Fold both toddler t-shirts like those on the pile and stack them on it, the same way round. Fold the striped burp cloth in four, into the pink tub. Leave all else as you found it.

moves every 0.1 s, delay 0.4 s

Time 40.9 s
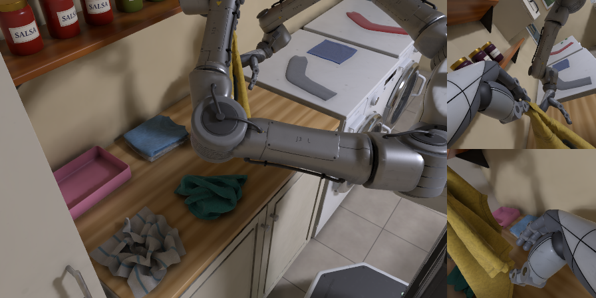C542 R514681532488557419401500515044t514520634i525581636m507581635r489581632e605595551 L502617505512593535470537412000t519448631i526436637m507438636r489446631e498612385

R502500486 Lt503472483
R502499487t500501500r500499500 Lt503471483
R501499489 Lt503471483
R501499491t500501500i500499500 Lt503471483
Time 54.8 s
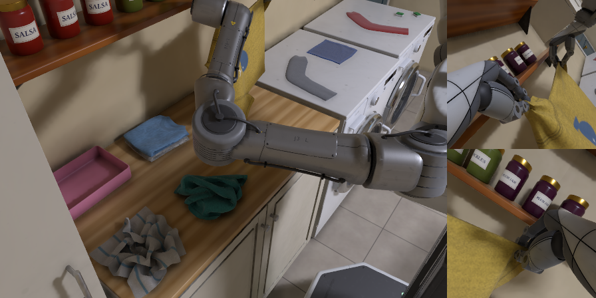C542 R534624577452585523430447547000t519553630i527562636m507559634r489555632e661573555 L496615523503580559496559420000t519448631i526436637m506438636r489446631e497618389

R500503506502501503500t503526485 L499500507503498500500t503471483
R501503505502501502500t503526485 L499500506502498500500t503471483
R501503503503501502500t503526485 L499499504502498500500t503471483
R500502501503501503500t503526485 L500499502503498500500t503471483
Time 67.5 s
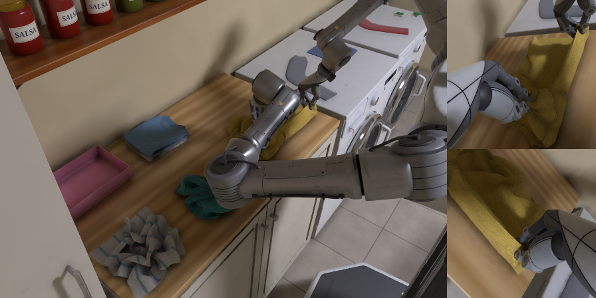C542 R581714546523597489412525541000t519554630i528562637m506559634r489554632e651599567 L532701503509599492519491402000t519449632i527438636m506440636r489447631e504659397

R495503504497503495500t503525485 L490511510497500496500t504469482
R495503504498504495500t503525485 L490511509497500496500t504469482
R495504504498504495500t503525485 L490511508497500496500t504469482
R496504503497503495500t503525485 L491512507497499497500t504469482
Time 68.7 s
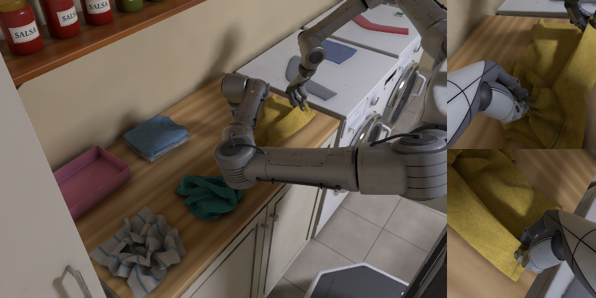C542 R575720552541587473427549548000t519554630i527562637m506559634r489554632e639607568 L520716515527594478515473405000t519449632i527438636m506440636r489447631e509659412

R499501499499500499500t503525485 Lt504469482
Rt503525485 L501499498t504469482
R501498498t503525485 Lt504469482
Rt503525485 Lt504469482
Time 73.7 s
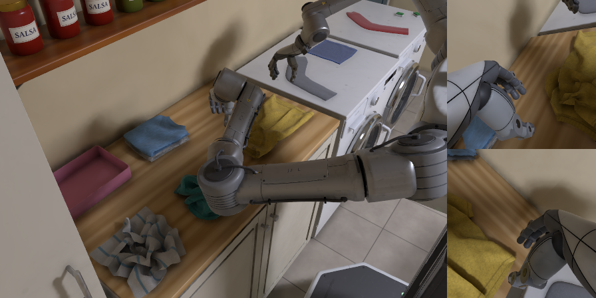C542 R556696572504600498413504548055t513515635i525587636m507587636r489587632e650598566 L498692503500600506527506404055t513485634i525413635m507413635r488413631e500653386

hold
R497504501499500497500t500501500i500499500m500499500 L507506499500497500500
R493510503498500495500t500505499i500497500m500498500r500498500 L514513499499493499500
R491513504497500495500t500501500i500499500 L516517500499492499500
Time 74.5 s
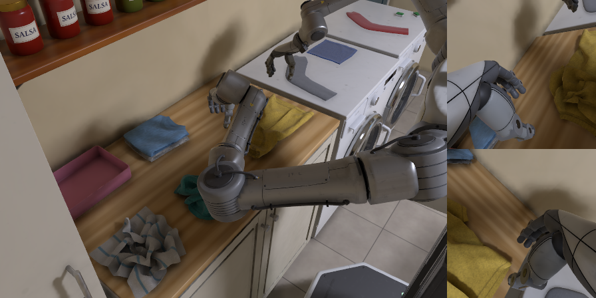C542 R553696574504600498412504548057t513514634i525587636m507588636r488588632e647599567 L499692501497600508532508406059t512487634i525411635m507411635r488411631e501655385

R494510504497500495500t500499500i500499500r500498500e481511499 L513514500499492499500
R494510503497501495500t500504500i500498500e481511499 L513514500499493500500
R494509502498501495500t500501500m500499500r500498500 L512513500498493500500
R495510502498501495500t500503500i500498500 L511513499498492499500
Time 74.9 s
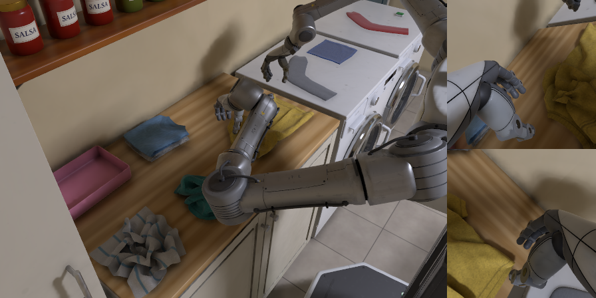C542 R550702576513599493414514549048t514519634i525583635m507584635r489586632e640603567 L505699502497600506543507410059t512487634i525411635m507411635r488411631e503662388

R495509502497500495500t500500501m500498500r500498500 L510512500499492499500
R496509502497500495500t500502500 L508512500499493500500
R497509502497501495500t500507499i500496500m500497500r500498500 L507512500499493500500
R497509500497501494500t500501500i500501500m499500500 L507512500499492499500
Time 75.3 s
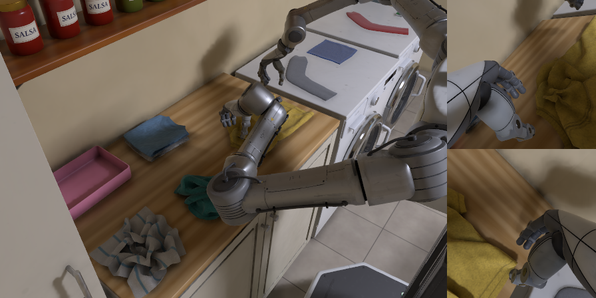C542 R547707578521597488416524548046t514520634i525582635m507583635r489584632e634608567 L511706502498600504553504415059t512487634i525411635m507411635r488411631e506667392

R497508500497500495500t500504500i500498500m500499500r500498500 L506511499499492499500
R498508500497500495500t500498500i500499500m500498500 L505511499499492500500
R499508500498501495500i500499500 L503510500499493500500
R500507499499501497500 L502510500499495500500
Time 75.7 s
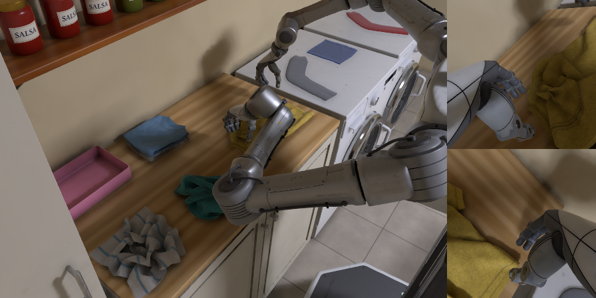C542 R546711580528594483418533548041t514523634i525580635m507581635r489582632e628613566 L514711503498600502562502422059t512487634i525411635m507411635r488411631e509672395

R500507498 L502509500500498500500
R501506498 L502509499
R501506498 L502509499500499500500
R501506498 L501508499
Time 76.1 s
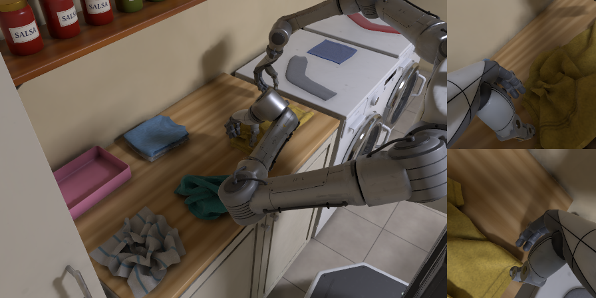C542 R545715580536591479422541547038t514524634i525578635m507579635r489580632e623618565 L516717503499600500571500430059t512487634i525411635m507411635r488411631e512676399

R500506499 L501508500
R500506499 L501508499500499500500
R501505498 L501507499
R501505497 L501506499
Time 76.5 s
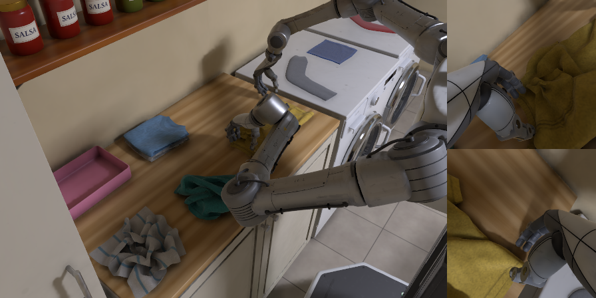C542 R545719580536591478422542547039t514523634i525579635m507579635r489580632e622621565 L517721504499600500573500432059t512487634i525411635m507411635r488411631e514679399

R501504497 L501506499501499500500
R501502498 Le500500501
hold
hold
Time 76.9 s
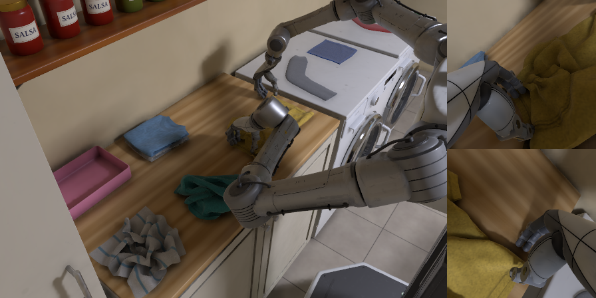C542 R545722580536591478422542547039t514523634i525579635m507579635r489580632e621623565 L517725504500600499574500433059t512487634i525411635m507411635r488411631e515681400

hold
R502499498t500502500i500497500m500498500r500497500 Lt500501499i499500500
R504499497t500506500r500495500
R504500496t500500501i500499500m500499500r500498500
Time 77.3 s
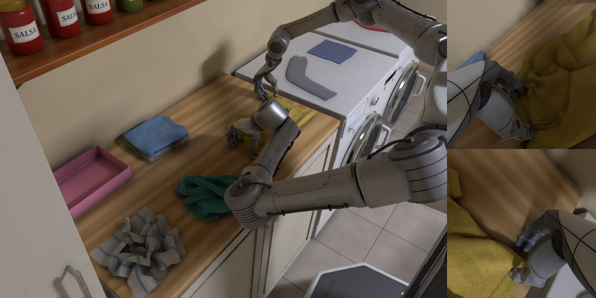C542 R545723579536591479422542547039t514523634i525579635m507579635r489580632e621624565 L517726504499600500574501433059t512487634i525411635m507411635r488411631e516681400

R504500496t500502500i500498500m500496500r500497500
R504500496t500502500i500499500m500499500r500497500
R503499497t501512497i499494499m500497499r500495500 L500501498
R503500497t500501500i500499500m500499500r500498500 Lt500499501
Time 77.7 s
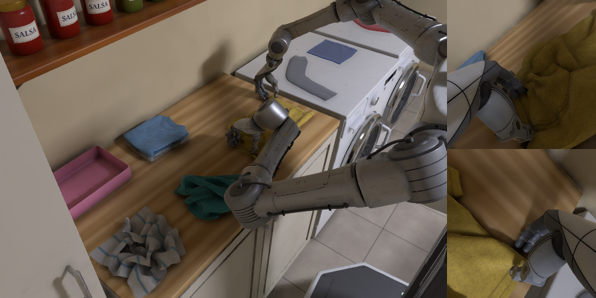C542 R546724579536591479422542547034t515526634i525576635m507577635r489576632e622623565 L517726504499600500574501433060t512487634i524411635m506412635r488411631e516681400

R504500496t500501500i500497500m500496500r500496500
R504500496t500499502i501497501m500496501r500496500 Li501500500
R504500497t500502500m500495500r500495500 Lm500499501
R504500497t501504500i500495500m500495500
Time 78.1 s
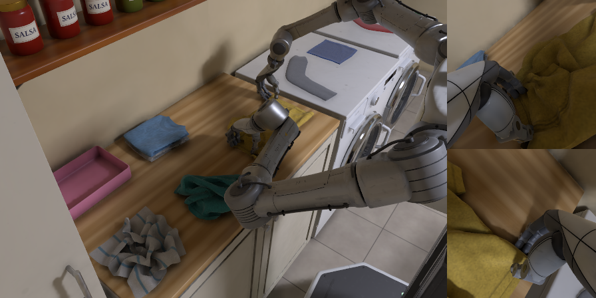C542 R547724578536591479422542547025t516532633i524573635m506574635r489572632e623623565 L517726504499600500574501433060t512488633i524411635m507412635r488411631e516681399

R504500496t501505500i500494500m500495500r500496500
R503500496i500494500m500495500r500494500 Lt500500499
R502500497t501503500i500494500m500495500r500494500
Rt501504500i500494500m500495500r500494499 Lm500498500
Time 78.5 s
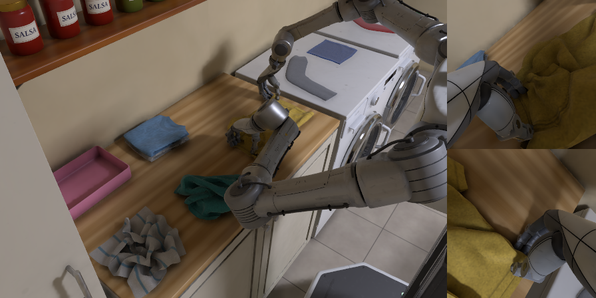C542 R549725577536591479422542547021t515532634i525569636m506569635r489567632e624622566 L517726504499600500574501433059t512487634i525411635m507412635r488411631e516681399

Rt501504500i500494500m500495500r500494499
Rt501504500i500494500m500495500r500494500 Li499500500
Rt501504500i500494499m500495500
Rt501504500i500493499m500494500r500495500 Lm500498501
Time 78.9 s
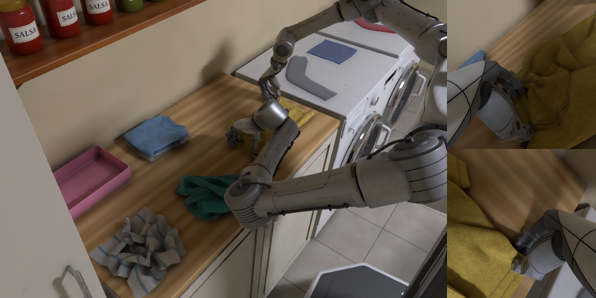C542 R550725576536591479422542547009t516537634i525562636m506563635r489561632e625622566 L517726504499600500574501433059t512487634i525411635m507412635r488411631e516681399

Rt501505500m500494500
Rt501506500m500494499
Rt501512497i497494498m500495498
Rt503528489i495485494m499490495
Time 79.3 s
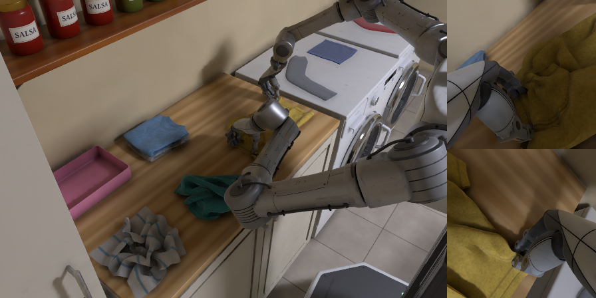C542 R550725576536591479422542547000t517540635i526556636m507557636r489554632e625622566 L517726504499600500574501433059t512487633i525411635m507411635r488411631e516681399

Rt506541479i493477489m498486492 Li501500500
Rt506543477i492476488m498485491
Rt506543477i492477488
Rt506542478
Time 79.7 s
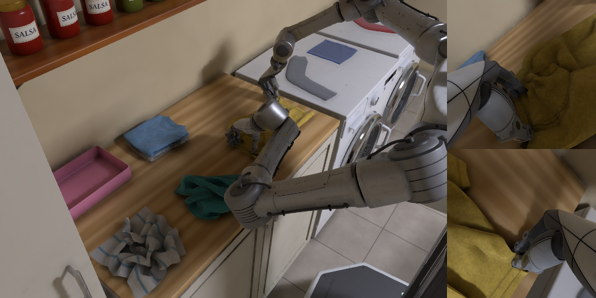C542 R550725576536591479422542547000t517541636i526555636m507555637r489551631e625622566 L517726504499600500574501433059t512487633i524411635m507411635r488411631e516681399

Rt506542477
Rt506542478
R500498499t506542478 L498501495
R500498500t506542478 L494501492
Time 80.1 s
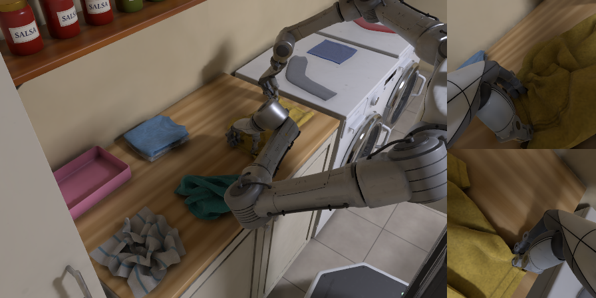C542 R550725576536591479422542547000t517542635i526554636m508555637r489551631e625622566 L517726504499600500574501433059t512487633i525411635m507411635r488411631e516681399

R499498500501500501500t506542478 L492501490i499500500m499498501
R498498500t506542478 L492502489
R499498500501500502500t506542478e496500499 L493502490m499499501
R499498500t506542478 L493502490
R499498500501500501500t506542478 L494501491
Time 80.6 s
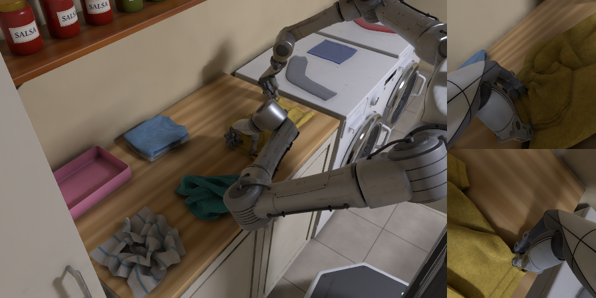C542 R550725577536591479422542547000t517542635i526554636m508555637r489551631e625622566 L515726502499600500574501433060t512487633i525411635m507411635r488411631e515681398

R499498501501500501500t506542478 L494502492
R498498501501500501500t506542478 L494502492m500500501
R499498500501500501500t506542478 L495502492m500500501
R499498500501500502500t506542478 L496502494m499500500
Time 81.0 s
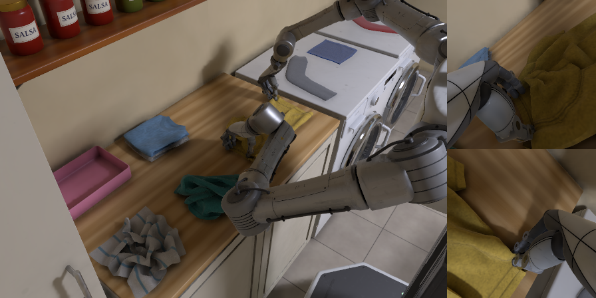C542 R549725577534592480421540547000t517542635i526554636m508555637r489551631e624621566 L513726499499600501574501433060t512487633i525411635m506410636r488411631e514681394

R499498500t506542478 L496502494m499500500
R499498500501500501500t506542478 L497502495
R499498500501500501500t506542478 L497501495
R499498501501500501500t506542478 Li501500500
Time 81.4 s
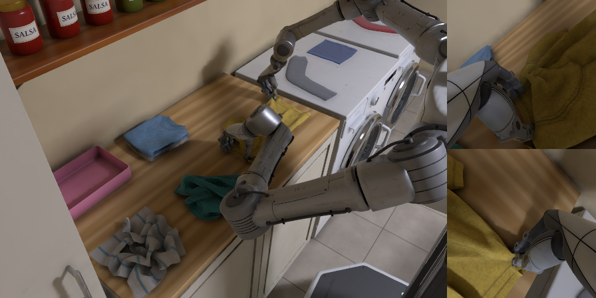C542 R548724578532593481420538548000t517542635i526554636m508555637r489551631e624621566 L511726497499600501574501433060t512487633i524411635m507411636r488411631e513681391

R499498501501500501500t506542478
R499498500501500501500t506542478
Rt506542478 Lm500499500
Rt506542478 L499500497499501500500
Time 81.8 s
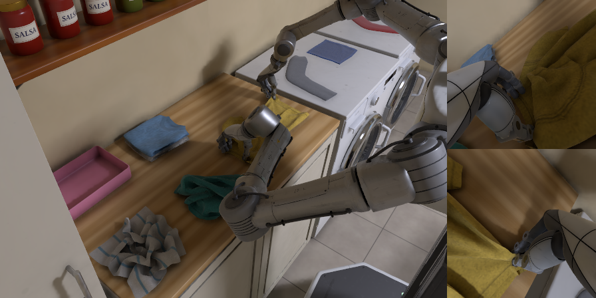C542 R547724579531593482420536548000t517542635i526554636m508555637r489551631e625621566 L509726496499600501574501433059t512487633i525411635m506411635r488411631e513680390

Rt506542478 L499498497499503500500
Rt506542478 L499493497500504499500i499500500
Rt506542478 L498489498500504499500e493489498
Rt506542478 L498486498500504500500m500501500
